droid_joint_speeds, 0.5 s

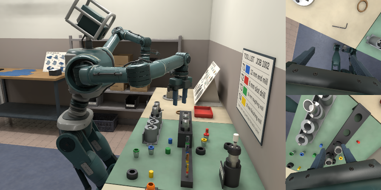R joints 98 41 -90 93 -83 95 -73, 492 -196 177, -1 0 -100, 82 57 -1, 49. L joints -27 127 42 126 122 -79 54, 341 239 231, 0 0 -100, 0 -100 0, 110. Torso joints 395. Base. Camera 286 -1251 512, 2 96 -27, 100 -3 0

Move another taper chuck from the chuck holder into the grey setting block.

[-0.06, -0.02, -0.07, -0.21, -0.06, -0.09, 0.00, 0.55, 0.01, 0.00, 0.00, -0.01, 0.01, -0.01, 0.00, 0.00, -0.004, 0.000, 0.000, 0.000]
